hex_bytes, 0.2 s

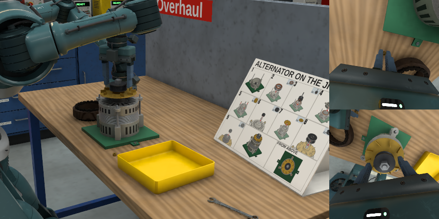R -151 362 1396, 0 100 0, 93 0 -37, 75. L -160 516 1571, 0 100 0, -86 0 -52, 9. Base. Camera 547, 0 31 95, 100 -1 0

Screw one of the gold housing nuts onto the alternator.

7DA8016E680080080052780F6EB6DF807801901FF4800800800
